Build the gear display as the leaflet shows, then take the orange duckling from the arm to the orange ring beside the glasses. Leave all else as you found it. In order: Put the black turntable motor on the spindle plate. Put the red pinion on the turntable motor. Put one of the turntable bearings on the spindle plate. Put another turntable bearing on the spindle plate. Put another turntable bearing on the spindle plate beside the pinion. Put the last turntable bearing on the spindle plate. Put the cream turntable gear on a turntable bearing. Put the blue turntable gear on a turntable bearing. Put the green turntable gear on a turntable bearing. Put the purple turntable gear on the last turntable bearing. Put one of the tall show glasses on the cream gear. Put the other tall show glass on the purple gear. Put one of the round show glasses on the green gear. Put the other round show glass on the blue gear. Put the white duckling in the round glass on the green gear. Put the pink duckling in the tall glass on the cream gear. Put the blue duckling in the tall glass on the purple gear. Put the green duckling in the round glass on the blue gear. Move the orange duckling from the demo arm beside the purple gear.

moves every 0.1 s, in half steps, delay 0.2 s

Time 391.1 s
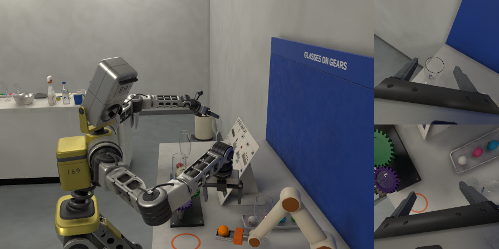C517 R531656513505597525598500482108e478622453 L540639729576550541547501412089e430607683

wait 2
L503508501
L506518503
L513532506499500498500
L517544509
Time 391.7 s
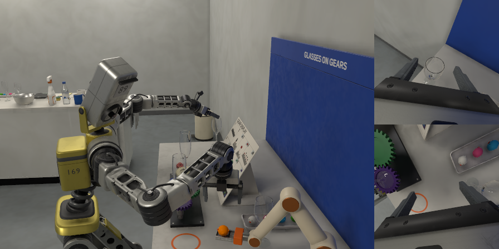C517 R531656513505597525598500482108e478622453 L540641730576550541547501412089e431608683

L518550511
L518548511
L514540508
L510534506
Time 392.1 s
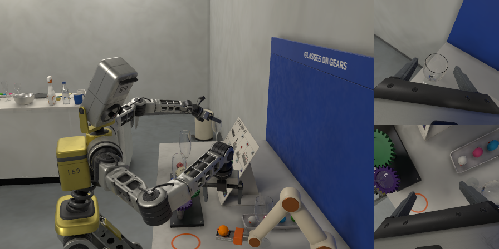C517 R531656513505597525598500482108e478622453 L544650732576550541547500412089e436615681

L507528505
L506524503
L504516502
L503510501
